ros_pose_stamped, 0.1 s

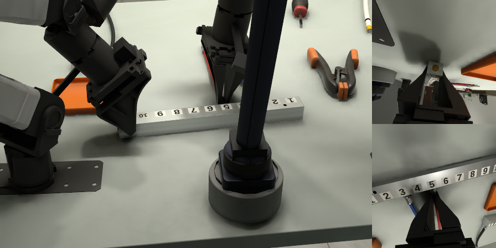R 222 10 22, -2 18 -98, -14 97 18, 10. L 166 166 18, 9 -62 -78, 99 12 1, 30. Camera -638 103 578, 82 -3 -58, -4 -100 -1
right_pose: {position: {x: 0.2216, y: 0.0100, z: 0.0221}, orientation: {x: 0.071, y: -0.993, z: -0.090, w: 0.003}}
right_gripper: {position: 0.0102}
left_pose: {position: {x: 0.1658, y: 0.1665, z: 0.0175}, orientation: {x: 0.626, y: 0.707, z: -0.214, w: 0.250}}
left_gripper: {position: 0.0299}

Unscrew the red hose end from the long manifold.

right_pose: {position: {x: 0.2219, y: 0.0081, z: 0.0215}, orientation: {x: 0.069, y: -0.968, z: -0.241, w: 0.011}}
right_gripper: {position: 0.0002}
left_pose: {position: {x: 0.1661, y: 0.1666, z: 0.0176}, orientation: {x: 0.626, y: 0.707, z: -0.214, w: 0.250}}
left_gripper: {position: 0.0199}
